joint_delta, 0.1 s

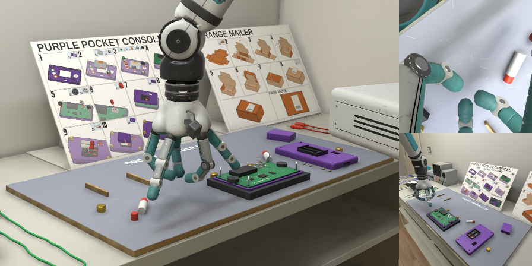R joints -53 33 114 0 34 32, 348 384 61, 0 -1 -100, 93 37 0, 20, tips 0 -18 132, 109 -36 133, 11 15 132, -10 15 132, -109 -36 133. Torso joints 709. Base. Camera -617 859 424, 86 -45 -25, -46 -89 2

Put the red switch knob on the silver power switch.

R448545424505526435501t500499501i503499497m500500501r500500501l497498497 B500500500
